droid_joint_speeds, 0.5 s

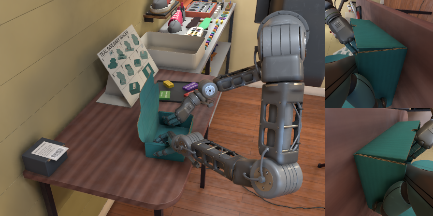R joints -13 24 -29 102 30 -23 -95, 446 -115 870, 83 -9 -55, -1 99 -17, 4, tips 16 39 123, 20 59 124, 4 58 125, -13 56 121. L joints -12 30 -36 104 12 -17 -63, 424 106 871, 79 9 -60, -8 100 5, 11, tips 16 -32 122, 20 -59 124, 4 -57 125, -12 -56 122. Torso joints 612. Base. Camera 71 1099 1741, 26 -80 -54, -95 -30 -2

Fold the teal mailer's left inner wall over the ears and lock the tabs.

[0.00, 0.00, 0.00, 0.00, 0.00, 0.00, 0.00, 1.00, 0.000, 0.000, 0.000, 0.000, 0.000, 0.000, 0.000, 0.000, 0.000, 0.000, 0.000, 0.000, -0.01, -0.01, 0.01, 0.00, -0.02, 0.00, -0.01, 1.00, 0.001, -0.012, -0.004, -0.001, 0.011, -0.003, -0.001, 0.012, -0.002, 0.000, 0.010, -0.003, 0.000, 0.000, 0.000, 0.000]
